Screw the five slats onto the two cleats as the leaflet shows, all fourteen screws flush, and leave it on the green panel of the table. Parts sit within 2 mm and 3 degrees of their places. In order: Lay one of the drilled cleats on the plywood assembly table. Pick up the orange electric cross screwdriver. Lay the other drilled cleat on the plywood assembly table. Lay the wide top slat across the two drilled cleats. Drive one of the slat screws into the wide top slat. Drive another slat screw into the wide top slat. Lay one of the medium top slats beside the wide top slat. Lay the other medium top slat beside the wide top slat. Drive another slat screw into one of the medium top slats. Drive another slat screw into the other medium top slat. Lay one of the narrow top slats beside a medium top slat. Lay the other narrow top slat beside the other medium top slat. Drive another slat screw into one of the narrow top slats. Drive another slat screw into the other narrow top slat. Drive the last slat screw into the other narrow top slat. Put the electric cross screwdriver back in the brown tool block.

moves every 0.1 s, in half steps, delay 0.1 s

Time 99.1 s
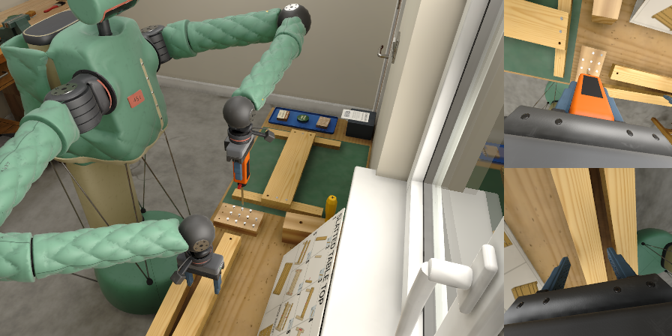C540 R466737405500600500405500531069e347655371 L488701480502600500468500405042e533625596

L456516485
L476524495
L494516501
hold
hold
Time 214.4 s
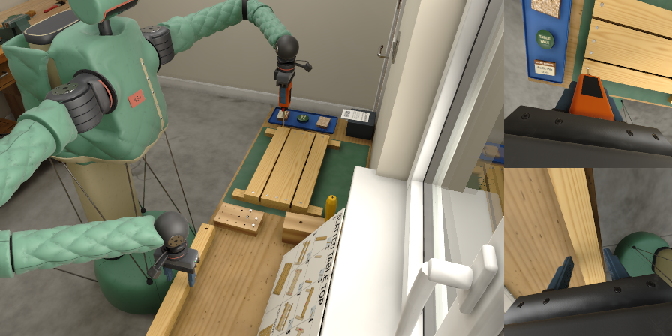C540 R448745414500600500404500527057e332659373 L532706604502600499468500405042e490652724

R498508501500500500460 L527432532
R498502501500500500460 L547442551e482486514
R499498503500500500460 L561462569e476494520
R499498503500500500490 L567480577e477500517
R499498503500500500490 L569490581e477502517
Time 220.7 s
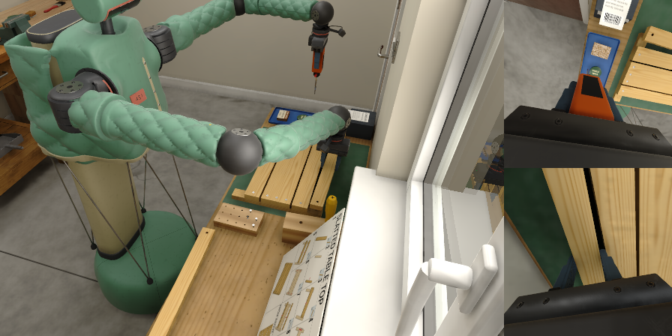C540 R571743538500600500406499534043e487653447 L568689644502600499468500405042e478650733

hold
hold
hold
hold
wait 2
R497494497
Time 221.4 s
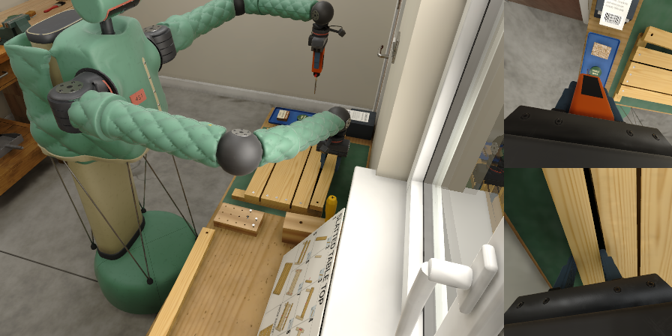C540 R571743538500600500406500534043e487654447 L568689644502600499468500405042e478650733

hold
hold
hold
R499508498500496500500
R499518498500494500500
R499520498
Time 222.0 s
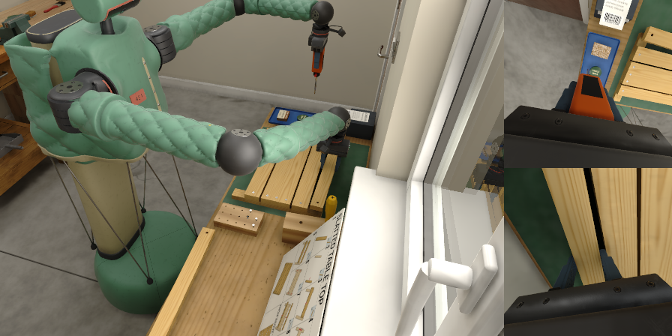C540 R571743537500600500406500533043e487654447 L568689644502600499468500405042e478650733

R497512499
R497508499
R497504499
hold
hold
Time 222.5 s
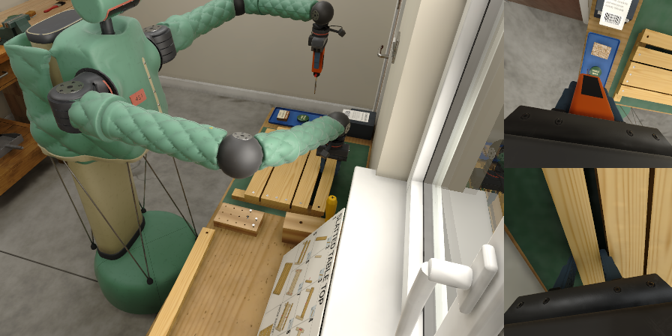C540 R571748537500600500405500532043e488656448 L568689644502600499468500405042e478650733

hold
R497500499500500500510
R497500499500500500505
hold
hold
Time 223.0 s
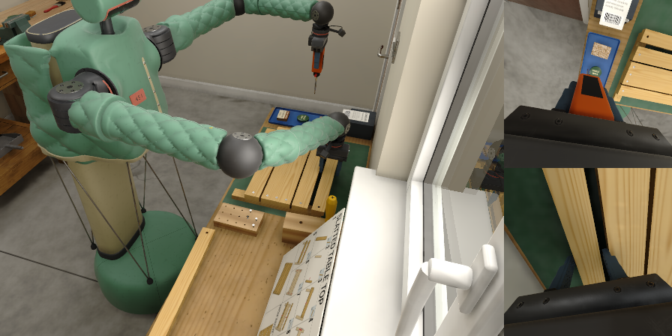C540 R572748537500600500405500532051e488657448 L568689644502600499468500405042e478650733

hold
hold
R497492497502498504500
R497484499506498513500
R499480498508500523500
R499484498509500529500
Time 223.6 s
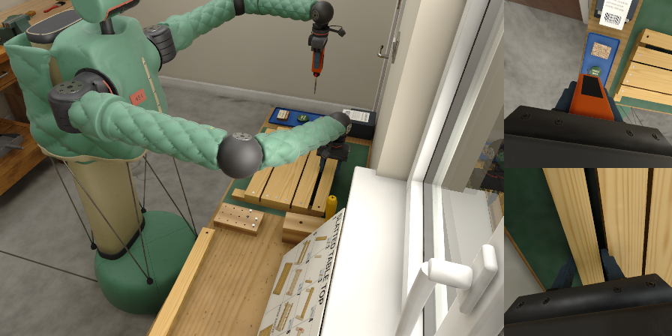C540 R571747537496600502405495531048e488657448 L568689644502600499468500405042e478650733

R497490499510500526500
R494492501506500519500
R492492501502500510500
R487496501502500504500
R486498502
